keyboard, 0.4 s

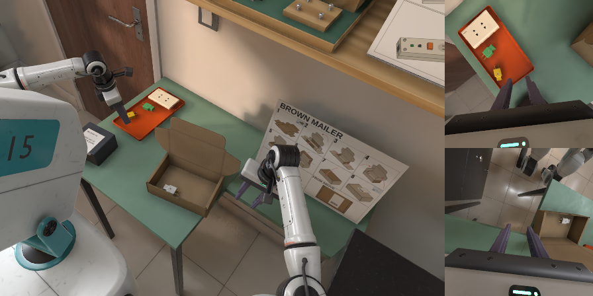R 148 819 444, -19 98 8, -90 -21 39, 44. L -288 858 792, 17 98 10, 45 1 -89, 37. Base. Camera 955, 7 79 61, 100 -9 0

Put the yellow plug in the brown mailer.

L> a13 f8 w66 q3 l2
